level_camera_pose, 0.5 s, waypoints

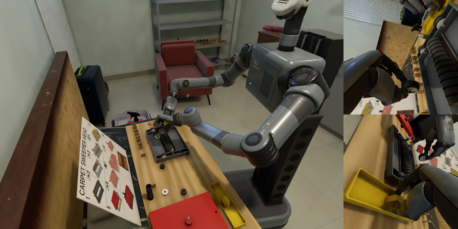R -45 705 1004, -37 93 -8, -10 -12 -99, 7, tips 17 30 124, 25 63 125, 6 44 75, -13 40 66. L -93 637 786, -63 75 -21, 54 22 -81, 2, tips 16 -33 123, 24 -58 125, 6 -45 64, -14 -43 56. Base. Camera 748, -2 56 83, 100 3 0
R489676501463593492490488401007t500500500i500500500m500500500r500500500 L477659447437575479554522419002t500500500i500500500m500500500r500500500 B500500500

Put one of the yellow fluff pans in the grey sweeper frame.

R489676501463593492490488401000t500507499i500493499 L505662432437575479553522418000t503487496i499512495
